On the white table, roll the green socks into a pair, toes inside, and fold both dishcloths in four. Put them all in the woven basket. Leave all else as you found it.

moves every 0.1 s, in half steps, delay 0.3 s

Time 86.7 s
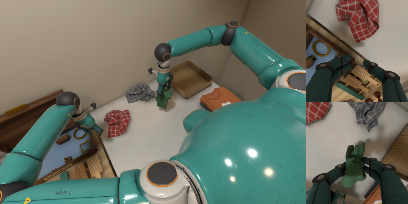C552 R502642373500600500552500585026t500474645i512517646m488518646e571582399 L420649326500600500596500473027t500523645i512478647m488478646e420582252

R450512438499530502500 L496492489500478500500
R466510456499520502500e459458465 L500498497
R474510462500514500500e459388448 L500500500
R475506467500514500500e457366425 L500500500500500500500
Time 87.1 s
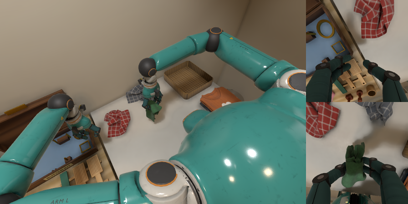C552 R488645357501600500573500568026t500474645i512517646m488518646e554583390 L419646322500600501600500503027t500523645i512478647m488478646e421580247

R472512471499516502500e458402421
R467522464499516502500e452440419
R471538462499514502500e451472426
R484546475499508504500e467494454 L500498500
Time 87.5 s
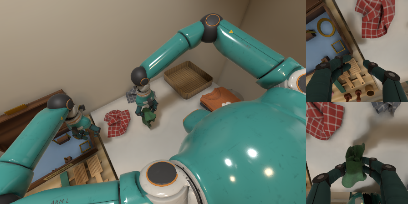C552 R482647349500600500581500559026t500474645i512517646m488518646e545559376 L419645322500600500600500504027t500523645i512478647m488478646e421580247

R500548490495502509500e488502483
R519554505490500513500e505502509
R532550517490500515500e517496521
R540548524493500512500e517498524
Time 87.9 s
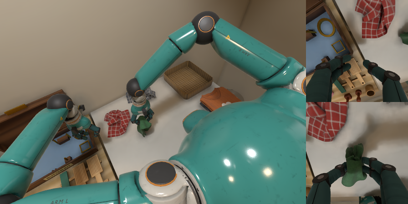C552 R478657343497600498585503553026t500474645i512517646m488518646e537556365 L419645322500600500600500504027t500523645i512478647m488478646e421580247

R540542524495500506500e515500520
R540540524498500503500e509504515
R537532524t500498500i500509500m500509501e507500508
R536530523e505502507
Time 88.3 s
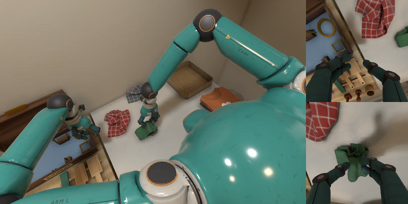C552 R486668348489599493584513552026t500474645i512517646m488517646e540556369 L419646322500600500600500504027t500523645i512478647m488478646e421580247

R529524518e503504505
R515512510i500504500e500502503
hold
hold
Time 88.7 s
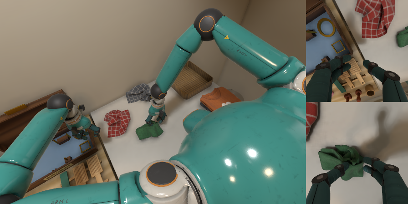C552 R493674353488599493584514553035t500472645i512525646m488525647e542557371 L419645322500600500600500504027t500523645i512478647m488478646e421579247

R500498500
hold
hold
R500502497
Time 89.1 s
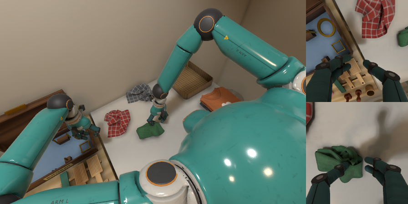C552 R494674353488599493584514552036t500472645i512526646m488526647e542556371 L419645322500600500600500504027t500523645i512478647m488478646e421580247

hold
hold
hold
Rt500499500i500502500m500502500
Rt500491500i500510500m500510500
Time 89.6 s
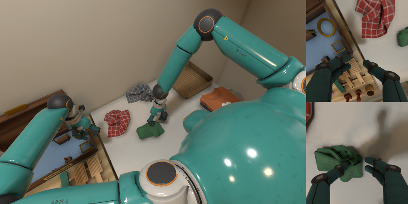C552 R494675353488599493584514553036t500472645i512526646m488526647e541557371 L419645322500600500600500504027t500523645i512478647m488478646e421580247

hold
hold
hold
Rm500501500
hold
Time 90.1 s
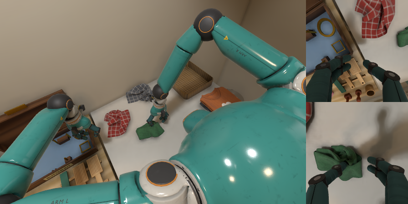C552 R494675353488599493584514553053t500464645i512535646m488535647e541557371 L419645322500600500600500504027t500523645i512478647m488478646e421580247

R498488499502500494500
R497470498506500489500
R491460495510500487500
R482458491510500485500
R471464482507500488500
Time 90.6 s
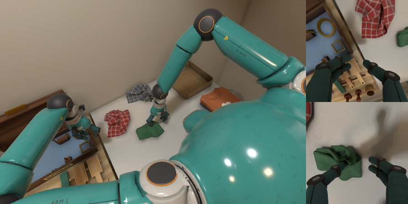C552 R494673353491599494584511553055t500463645i512536646m488536647e542555370 L419646322500600500600500504027t500523645i512478647m488478646e421580247

R460472474
R452484470501500498500
R449500468
R452514467
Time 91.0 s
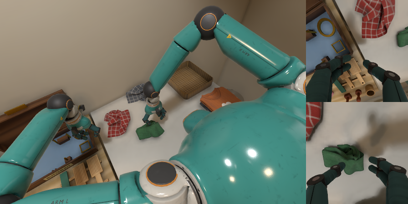C552 R489664350500600500585500553055t500463645i512536646m488536647e538554365 L419645322500600500600500504027t500523645i512478647m488478646e421580247

R458524472e469536471
R472518483e479524478
R489508494
hold
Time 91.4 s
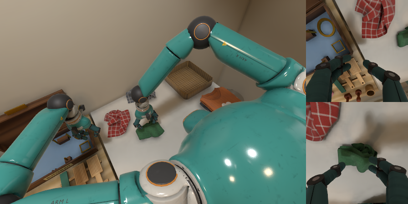C552 R478665343500600500585500553055t500463645i512536646m488536647e532561359 L419645322500600500600500504027t500523645i512478647m488478646e421580247

hold
hold
hold
hold
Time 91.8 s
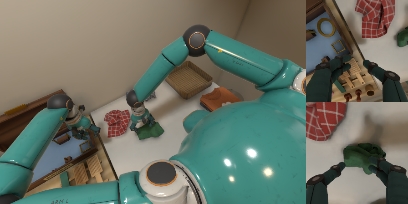C552 R476667341500600500585500553055t500463645i512536646m488536647e531562358 L419645322500600500600500504027t500523645i512478647m488478646e421580247

R499498502
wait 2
R485512490503500492500t500502500i500499500m500498500
R471524482510500485500t500510500i500490500m500490500
R469530478511500483500t500502500i500498500m500498500
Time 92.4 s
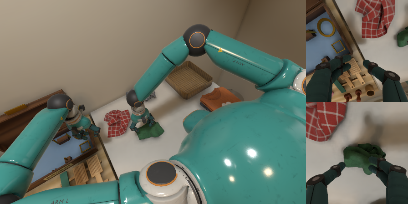C552 R475666342500600500585500553055t500463645i512536646m488536647e531562358 L419645322500600500600500504027t500523645i512478647m488478646e421580247

R474532482511500486500t500506499i500495500m500495499
R483532486509500489500t500505500i500495500m500494500
R489532491505500494500t500505500i500495500m500495500
R494530495t500504500i500495500m500495500
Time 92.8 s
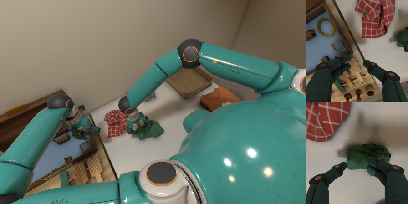C552 R470671338510599506584488553045t500468646i512531646m488531647e524575348 L419646322500600500600500504027t500523645i512478647m488478646e421580247

R497526498i500499500m500499500
R498514499t500505499i500496499m500496499
Rt500501500i500499500m500499500
Rt500503499i500497499m500496499
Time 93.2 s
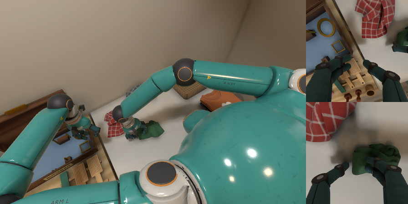C552 R468678337515598509583483552035t500473645i512526646m488526647e522583344 L419645322500600500600500504027t500523645i512478647m488478646e421580247

Rt500498501i500500501m500501500
hold
Rt500497502
Rt500496502
R502504501t500501502i500495500m500497501
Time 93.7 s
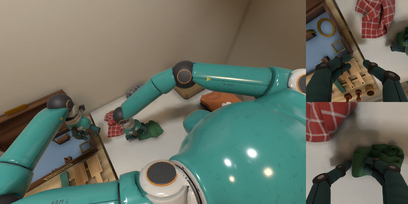C552 R468679337514599509584483552031t500476645i512525647m488524646e522583344 L419645322500600500600500504027t500523645i512478647m488478646e421580247

Rt500504501i500494500m500496501
Rm500496500
Rt500506500i500494500m500494500
Rt500506500i500494500m500494500
Rt500505500i500494500
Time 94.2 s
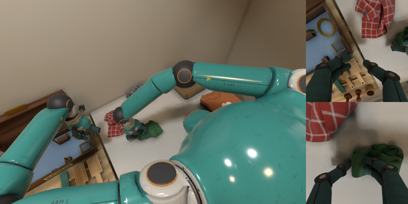C552 R467679337514599509584483552024t500479646i512521647m488521647e522583344 L419646322500600500600500504027t500523645i512478647m488478646e421580247

Rt500505500i500494500m500494500
Rt500505500i500494500m500494500
Rt500505500i500493499m500494499
Rt500505500i500493499m500494499
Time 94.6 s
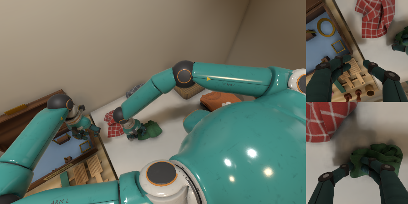C552 R468679337514599509584483552013t500485645i512515647m488516647e522583344 L419645322500600500600500504027t500523645i512478647m488478646e421580247

Rt500505500i500493499m500494499
Rt500506500m500494500
Rt500506499i500498499
Rt500501499m500493499
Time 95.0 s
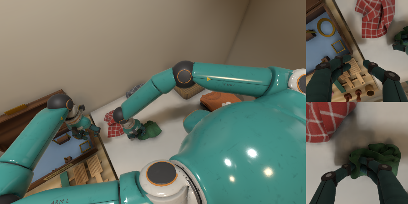C552 R468679337515598510584483552005t500489646i512511647m488512647e522583344 L419645322500600500600500504027t500523645i512478647m488478646e421580247

Rt500505498i500495498m500495498
Rt500511495i500490497m500491496
Rt500517492i500486495m500487494
Rt500518491i500485494m500485493
Rm500486494
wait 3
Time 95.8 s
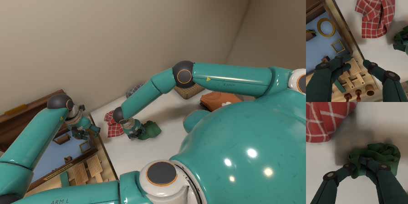C552 R468679337515598510584483552001t500492646i512510647m488510647e522583344 L419645322500600500600500504027t500523645i512478647m488478646e421580247

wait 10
R502480501498500503500
R503454502494500508500e511442521
R503434505491500511500e517424526
R506426505491500511500
R508416506493500509500
R507408508495500506500
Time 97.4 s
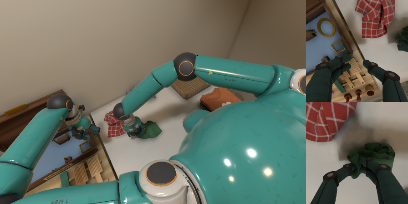C552 R468670337510599506584489553001t500492646i512510647m488510647e524573347 L419645322500600500600500504027t500523645i512478647m488478646e421579247

R507402508495500506500
R508402506495500506500e536430516
R507400508496500505500
R505400507
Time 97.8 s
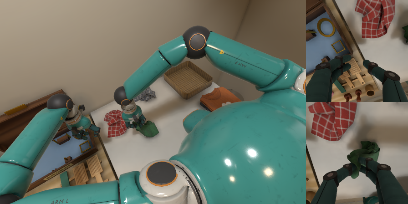C552 R470650338503600502585497553001t500492646i512510647m488510647e531556354 L419645322500600500600500504027t500523645i512478647m488478646e421580247

R504400508499500502500
R502402507e528456497
R501404506e524460489
R500408503
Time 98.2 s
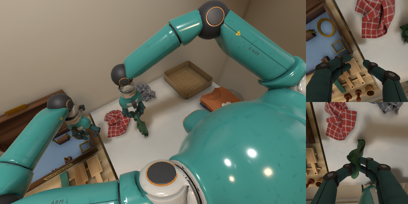C552 R471628340500600500585500553001t500492646i512510647m488510647e539544356 L419645322500600500600500504027t500523645i512478647m488478646e421580247

R500422503
R500436503
R500448503
R500460500 L500500500
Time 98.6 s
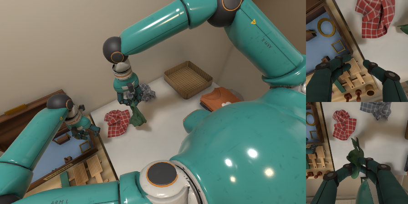C552 R472608340499600500585500553001t500492646i512510647m488510647e544536354 L419645322500600500600500504027t500523645i512478647m488478646e421580247

R500478500
hold
hold
hold
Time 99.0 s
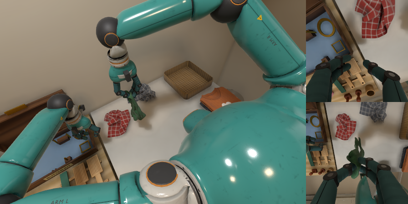C552 R472599341500600500585500553001t500492646i512510647m488510647e545534353 L419645322500600500600500504027t500523645i512478647m488478646e421580247

hold
hold
hold
hold
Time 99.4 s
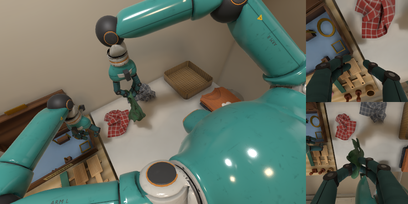C552 R472599341500600500585500553001t500492646i512510647m488510647e545534353 L419646322500600500600500504027t500523645i512478647m488478646e421580247

hold
hold
hold
hold
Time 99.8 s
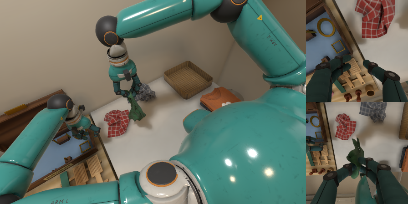C552 R472599341500600500585500553001t500492646i512510647m488510647e545534353 L419646322500600500600500504027t500523645i512478647m488478646e421580247

hold
hold
hold
hold
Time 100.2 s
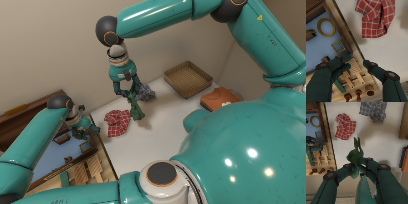C552 R472599341500600500585500553001t500492646i512510647m488510647e545534353 L419646322500600500600500504027t500523645i512478647m488478646e421580247

hold
hold
hold
hold
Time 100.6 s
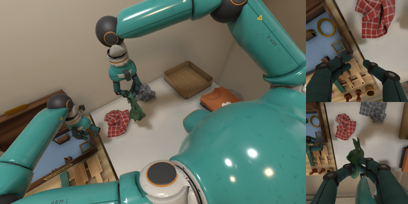C552 R472599341500600500585500553001t500492646i512510647m488510647e545534353 L419646322500600500600500504027t500523645i512478647m488478646e421580247

hold
hold
hold
hold
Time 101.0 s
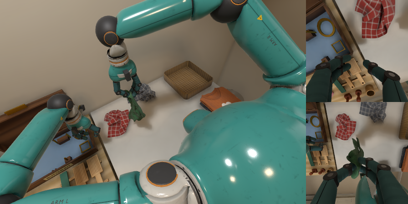C552 R472599341500600500585500553001t500492646i512510647m488510647e545534353 L419646322500600500600500504027t500523645i512478647m488478646e421580247

hold
hold
hold
hold
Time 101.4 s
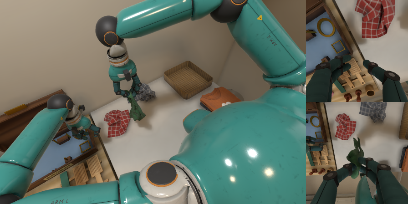C552 R472599341500600500585500553001t500492646i512510647m488510647e545534353 L419646322500600500600500504027t500523645i512478647m488478646e421580247

hold
hold
hold
hold
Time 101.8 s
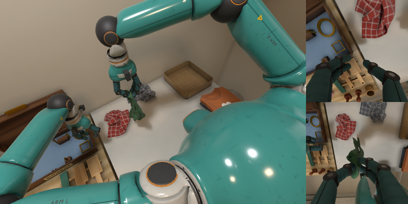C552 R472599341500600500585500553001t500492646i512510647m488510647e545534353 L419646322500600500600500504027t500523645i512478647m488478646e421580247

hold
R502530494
R509560489e495506503
R516574492
R522576497
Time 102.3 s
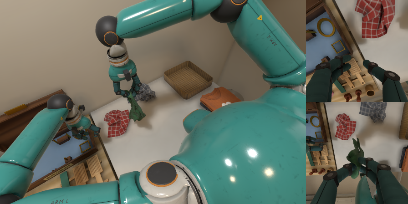C552 R472602340500600500585500553001t500492646i512510647m488510647e545535353 L419645322500600500600500504027t500523645i512478647m488478646e421579247

R532576507498500503500
R542574515495500506500
R547570524493500509500e532498543
R552568528493500512500
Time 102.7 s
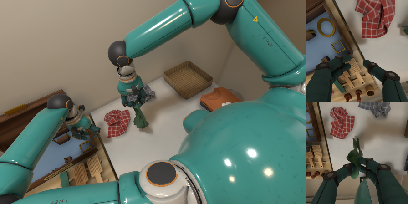C552 R477619340499600500585501553001t500492646i512510647m488510647e545537357 L419646322500600500600500504027t500523645i512478647m488478646e421580247

R555566530492500514500
R557562532492500514500
R558564533492500514500
R557564532490500513500e533506533
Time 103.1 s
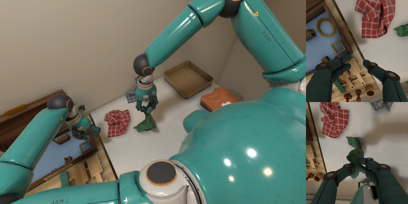C552 R488634346490599494584511553001t500492646i512510647m488510647e553537368 L419646322500600500600500504027t500523645i512478647m488478646e421580247

R558562533489500514500e527504524
R558562536490500515500e529506528
R560562534490500515500e524516531
R558558536490500515500e524524534
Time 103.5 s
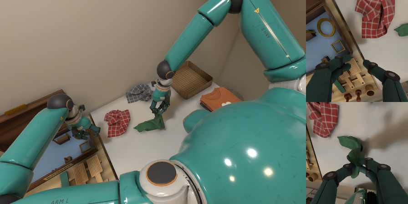C552 R500648353480597487582524552001t500492646i512509647m488510647e561538375 L419645322500600501600500504027t500523645i512478647m488478646e421579247

R559556538489500517500e531532542
R557554537489500517500e545544553
R556552536490500515500
R553544534492500514500
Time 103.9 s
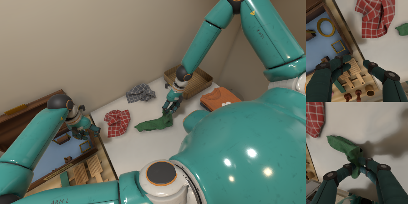C552 R513661361468592479578538549001t500491646i512509647m488509647e567543384 L419645322500600500600500504027t500523645i512478647m488478646e421580247

R548540530492500514500
R543536526493500512500
R536530523494500511500
R529522518495500506500e588562523
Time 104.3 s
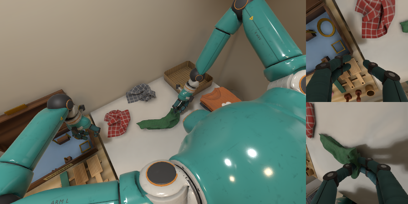C552 R524671368457586473573550546001t500491646i512509647m488509647e584557397 L419646322500600500600500504027t500523645i512478647m488478646e421580247

R517514511498500503500e554538512
Re518514504
hold
hold
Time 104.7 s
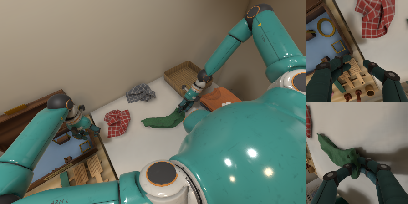C552 R530676372453583470570556544001t500491646i512509647m488509647e601569402 L419645322500600500600500504027t500523645i512478647m488478646e421579247

hold
hold
Rt500514493i500490496m500490496 Lt500507500i500493500m500493500
Rt500501497i500501498m500501498
Rt500486499i500513500m500513500
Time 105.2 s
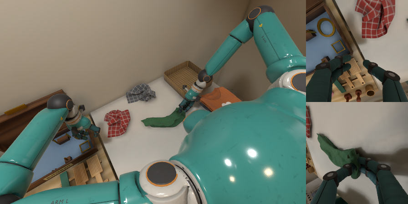C552 R530677372453583470570556544001t500491646i512509647m488509647e601570403 L419646322500600500600500504027t500523645i512478647m488478646e421580247

Rt500482500i500517500m500517500 Lt500503500
Rt500480500i500518500m500518500
Rt500490500i500510500m500509500
Ri500504500
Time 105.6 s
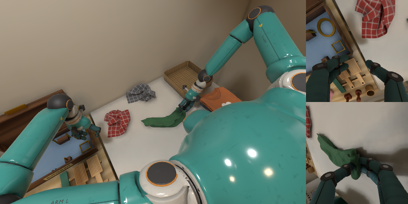C552 R530677372453583470570556544018t500482645i512518646m488518647e601570403 L419646322500600500600500504041t500530645i512472647m488472646e421580247

hold
R505492504501500498500t500501500i500499500 L517504508
R514480508504500495500 L547512521500498500500
R519468512505500494500 L570520534500496500500
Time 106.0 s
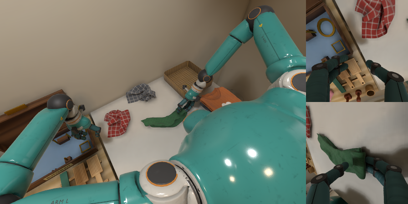C552 R530677371453583470570556544038t500472645i512527646m488527646e601570403 L419646322500600500600500504042t500530645i512471647m488471646e421580247

R519462512505500491500 L582522539
R514458508509500482500e490442480 L586524539500496500500e494524556
R508454503518500471500e442414467 L586528542e498526564
R500454503523500464500e419408454 L585534541500496500500e500534571
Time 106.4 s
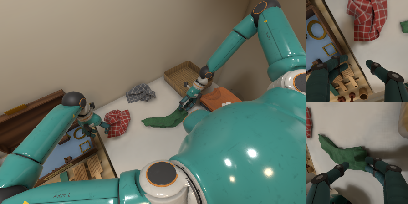C552 R534670374457586473573551546037t500472645i512527646m488527646e604562400 L432649328500600500600500505042t500530645i512471647m488471646e420584254

R499458502522500466500 L583540540500496497500e504540572
R499470502516500477500 L580544540501496498500
R500488500 L579546539500494500500
R500498500 L571542536
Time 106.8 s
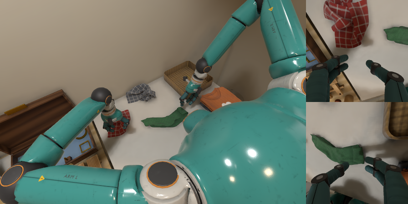C552 R535661375478597486582526551037t500472645i512526646m488527646e591544392 L451657337500600500600500508042t500530645i512471647m488471646e420591270

L563538534500496500500
L546528523
L521514509
hold
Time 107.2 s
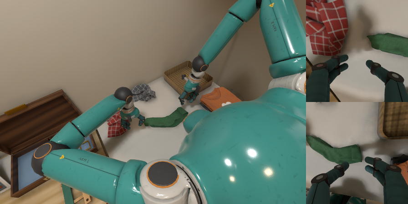C552 R535659375482598489583521552037t500472645i512526646m488527646e588542390 L467666345500600500599500512042t500530645i512471647m488471646e424601285

hold
hold
hold
L499498502
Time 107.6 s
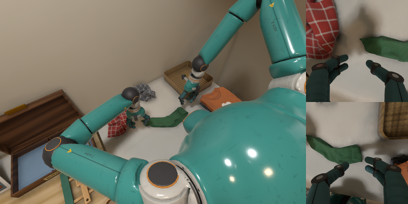C552 R535659375482598489583521552037t500472645i512526646m488527646e588542390 L470668347500600500599500512042t500530645i512471647m488471646e425602287

L497498500
hold
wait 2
R491510495508500486500t500501500i500499500m500499500 L515508514501504496500t500507500i500493500m500493500
R480520490518500471500t500506499i500496499m500495499 L530518526501508493500
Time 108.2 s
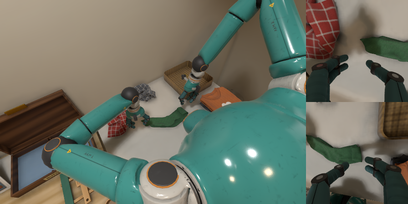C552 R535659375482598489583521552037t500472645i512526646m488527646e588542390 L469668347500600500599500512042t500530645i512471647m488471646e425602287

R474522487522500466500t500502500i500499500m500498500e374496447 L534524532501510493500
R477520487519500469500t500507498i500494499m500494499e386496438 L532526530502510491500
R488512493512500481500t500501500i500499500m500499500 L530528523501508493500
Rt500506498i500495499m500495499 L523530513501504496500
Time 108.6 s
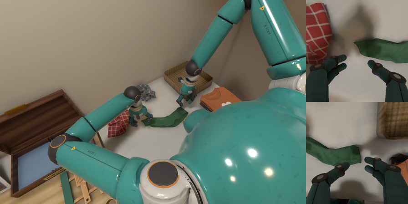C552 R532663373499600499585501553031t500476645i512524646m488524646e570541383 L475671351504600500600496508053t500536645i512466647m488465646e427605292

Rt500497502i500501501m500502501 L516530505
Rt500497501m500502501 L510526503501500498500
L504516501
hold
